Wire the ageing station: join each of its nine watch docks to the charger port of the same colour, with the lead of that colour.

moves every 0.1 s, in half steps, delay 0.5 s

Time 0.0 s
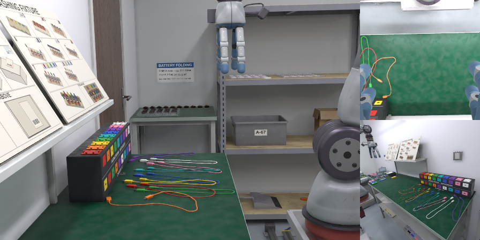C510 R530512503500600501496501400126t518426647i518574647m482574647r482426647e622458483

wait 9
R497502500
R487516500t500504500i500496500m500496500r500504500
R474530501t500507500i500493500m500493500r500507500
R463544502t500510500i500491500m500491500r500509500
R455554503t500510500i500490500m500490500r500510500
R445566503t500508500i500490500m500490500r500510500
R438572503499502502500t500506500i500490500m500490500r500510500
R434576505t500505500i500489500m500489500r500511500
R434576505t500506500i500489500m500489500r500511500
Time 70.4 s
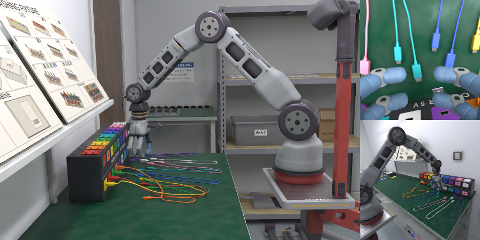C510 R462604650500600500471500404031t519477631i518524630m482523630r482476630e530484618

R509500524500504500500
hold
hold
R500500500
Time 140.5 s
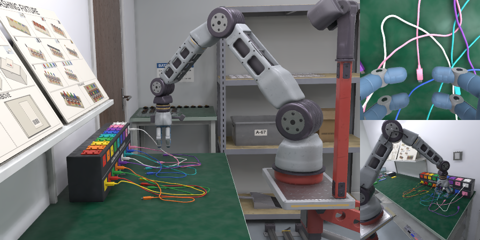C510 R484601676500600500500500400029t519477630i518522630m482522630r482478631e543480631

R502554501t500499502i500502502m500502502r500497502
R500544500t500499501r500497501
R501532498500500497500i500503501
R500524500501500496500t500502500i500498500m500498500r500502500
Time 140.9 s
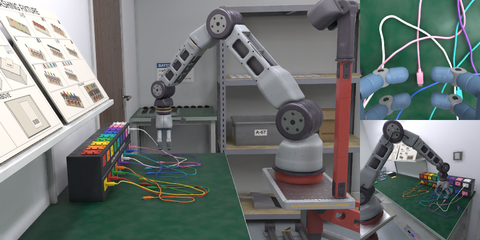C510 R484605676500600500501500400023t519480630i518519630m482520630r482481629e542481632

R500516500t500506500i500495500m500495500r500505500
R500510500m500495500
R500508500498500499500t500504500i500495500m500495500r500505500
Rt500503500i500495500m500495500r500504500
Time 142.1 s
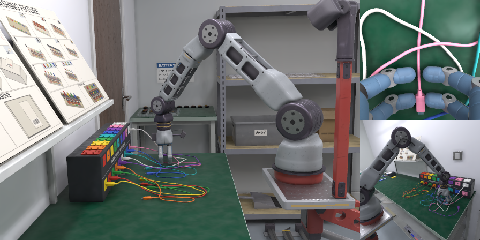C510 R485620676502600500503500400007t518488630i518511630m482513630r482487630e535489637

Rt500499500i500499500
Rt500506495i500489493m500490495r500510495
Rt500513491i500479485m500480488r500520488
Rt500518487i500474478m500474482r500526482
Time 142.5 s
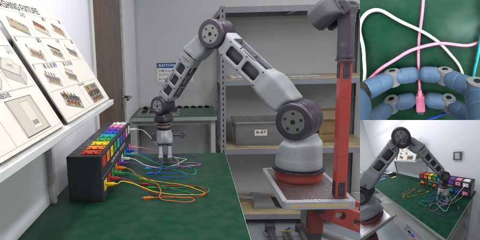C510 R485620676502600500503500400000t518492630i518506630m482513630r482486630e535489637

hold
Rt500517487
Ri500474479
hold
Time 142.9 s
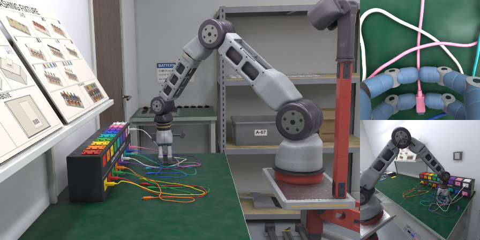C510 R485620676503600500503500400000t518492630i518506630m482512629r482488629e535489637

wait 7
R500488500
R500468500
R500444500t500517487
R496430502502502501500i500474478m500475481
R482420511500504503500r500526481
R465418523499506502500
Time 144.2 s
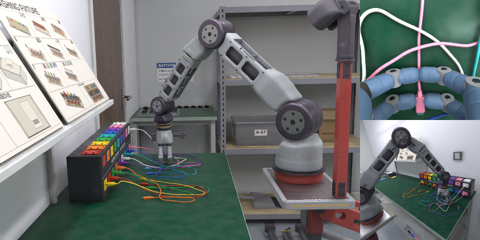C510 R485620676503600500503500400000t518493630i518505630m482511629r482488629e535489637

R446428534499506502500
R434444540
R434460540499504502500
R441468535500504503500
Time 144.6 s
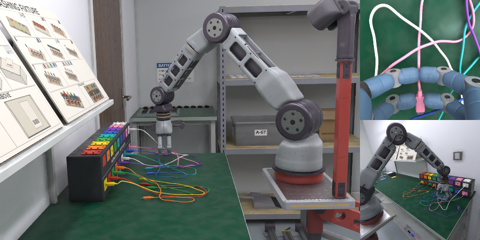C510 R484608676502600501502501400000t518493630i518505630m482511629r482488629e539484634

R451480525
R459490514
R478496506
hold
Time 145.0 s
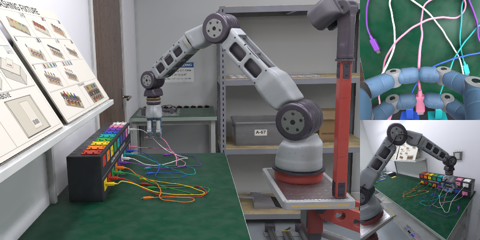C510 R472593684501600500498500400000t518493630i518505630m482511629r482488629e539484634

R500500500
hold
hold
hold
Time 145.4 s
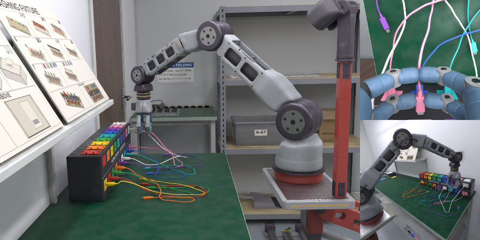C510 R463590689500600500497500400000t518493630i518505630m482511629r482488629e533491637

hold
hold
hold
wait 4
R483496502
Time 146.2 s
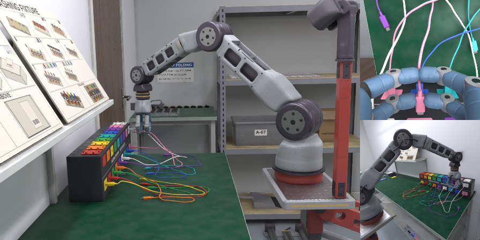C510 R462590689500600500497500400000t518493630i518505630m482511629r482488629e533491637

R469494504
R468500503
R476504502
R479508501
R482508501
R484504501
R483500499
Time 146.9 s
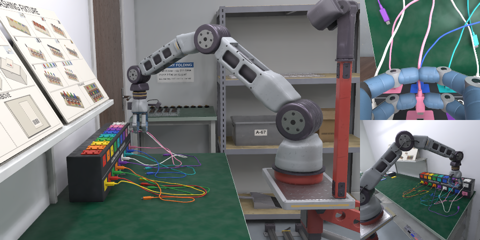C510 R458589689500600500497500400000t518493630i518505630m482511629r482488629e531493637

R480496500
R477496500
R478496499t500518487i500473478m500474481
R486498499500502500500
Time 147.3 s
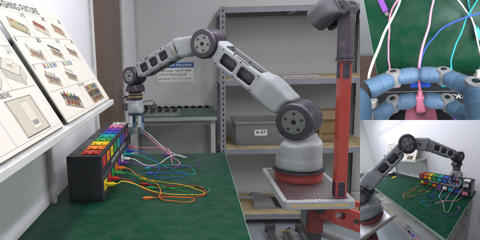C510 R454590690500600500497500400000t518493630i518505630m482512629r482488629e528497638

hold
Rt500518486i500473477
Rr500525482
R493498500t500511490i500482484m500482488r500518488
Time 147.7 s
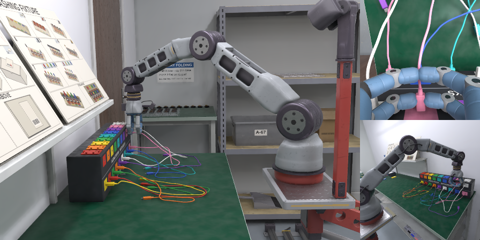C510 R453590690500600500497500400000t518493630i518505630m482511629r482489629e527499639

R498498499t500497497i500501495m500497497r500502497
R501498498t500487500i500515499m500509501r500491501
R498498499t500485501i500518500m500511501r500489501
Rt500489502i500515503m500512502r500489502
R502498501t500496500i500507501m500505501r500495501
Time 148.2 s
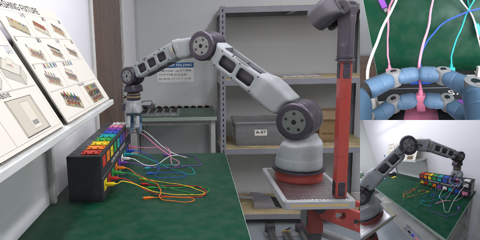C510 R453590690500600500496500400000t518493631i518505631m482511629r482489629e526499639

R509488502i500502501r500499500
R519476505m500499500
R538478513500496500500
R555492524500492500500
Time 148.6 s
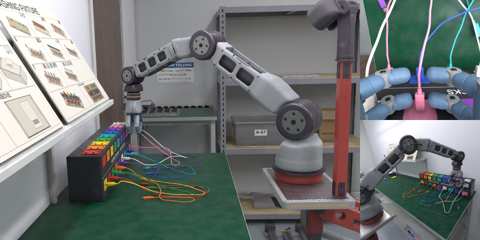C510 R452590690500600500496500400023t518479630i518518630m482519630r482480630e527498638

R571510536500484500500
R577524544500474500500
R582534550500470500500
R582536550501468498500
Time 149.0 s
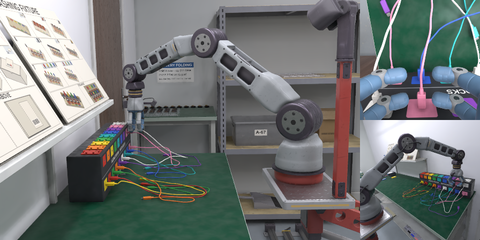C510 R455587690500600500496500400029t518477630i518522631m482522631r482477630e528497638

R576536545501470498500
R565536537500474500500
R548536526500482500500
R529534517501490498500
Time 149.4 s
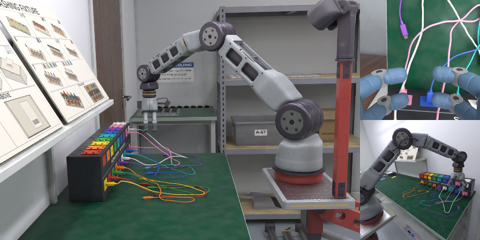C510 R471590698500600500511500401029t518477630i518522631m482522631r482477630e536491641

R513522510501496498500
R505508504500498500500
hold
hold
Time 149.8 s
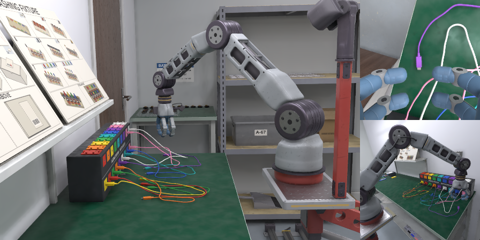C510 R486597707500600500531500405029t518477630i518522631m482522631r482477630e543489646

hold
hold
R506518499500504500500i500499500
R510538500500506500500t500503499i500495498m500495498r500505498
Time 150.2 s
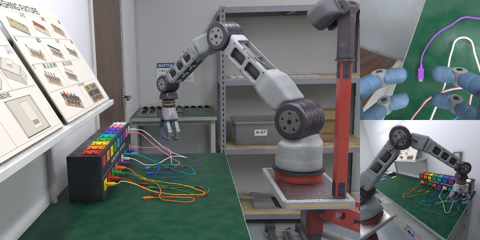C510 R489601709500600500535500406029t518477630i518522631m482522631r482477630e544491649

R508556499500506500500t500501500i500499500m500499500r500501500
R506560499500506500500t500502500i500497499m500497499r500503499
R503556500t500505498i500493497m500493497r500507497
R502544501t500499500i500499500m500500501r500500501
R500534500502502497500t500499502i500503502m500503502
R500524500t500500502i500501502m500501502r500499502
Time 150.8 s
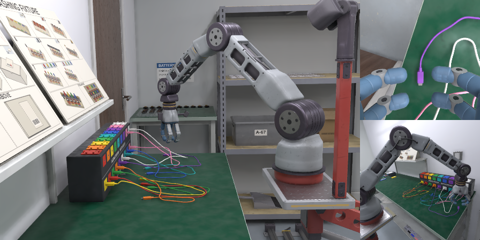C510 R490605709500600500532500405027t518478630i518521630m482521630r482479630e543492650

R498516499502500497500t500505501i500496501m500496501r500504501
R500508500t500506500
R500508500t500505500i500495500m500495500r500505500
Rt500504500i500495500m500495500r500505500
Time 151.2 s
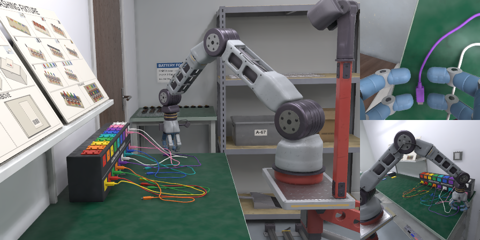C510 R491617709500600500530500405018t518482629i518516628m482516628r482483628e541497653

Ri500495500r500505500
Rt500503500i500495500m500496501r500505501
R501508498498500499500t500503500i500495500m500500501r500500501
Rt500504500i500495500r500499500
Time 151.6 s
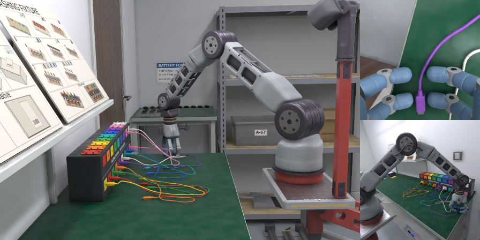C510 R491620709502600501529501404015t518484631i518515631m482516630r482483630e539499653

Rt500504500i500495500
Rt500504500i500495500
Rt500504500i500495500
Rt500504500i500494500
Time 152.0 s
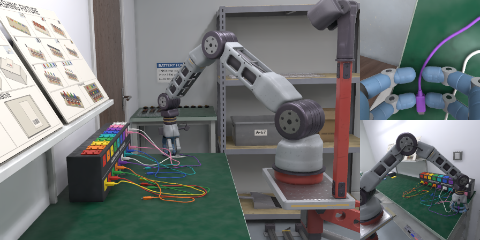C510 R491620709502600501529501404006t518488631i518510631m482513630r482487630e539499653

Rt500505499i500499499
Rt500507495i500488493m500490495r500510495
Rt500513489i500478483m500479486r500520487
Rt500518485i500471476m500473480r500526481
